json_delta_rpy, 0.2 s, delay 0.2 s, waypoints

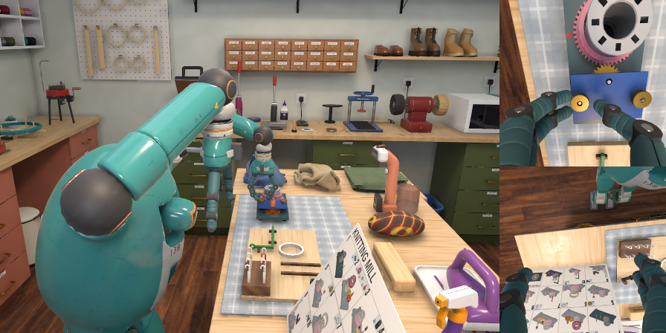R 307 -257 1218, 0 0 -100, 0 100 0, 126, tips 0 -75 146, 12 74 147, -12 74 147. L 356 440 967, 0 0 -100, 100 -4 0, 27, tips 0 23 146, 12 -22 146, -12 -21 147. Base. Camera 435 -989 1540, -9 95 -30, 100 9 1

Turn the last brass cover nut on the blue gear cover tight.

{"right": {"position": {"x": -0.1, "y": 1.1, "z": 0.3}}, "left": {"position": {"x": -0.7, "y": 1.2, "z": -0.1}, "rotation": {"roll": 0.0, "pitch": 0.0, "yaw": 51.4}, "thumb": {"thumb_x": 0.0, "thumb_y": -0.8, "thumb_z": -0.1}, "index": {"index_x": 0.0, "index_y": 0.3, "index_z": -0.1}, "middle": {"middle_x": 0.0, "middle_y": -0.1, "middle_z": 0.1}}, "base": {"forward": 0.4, "left": 0.0, "turn_left": 0.0}}
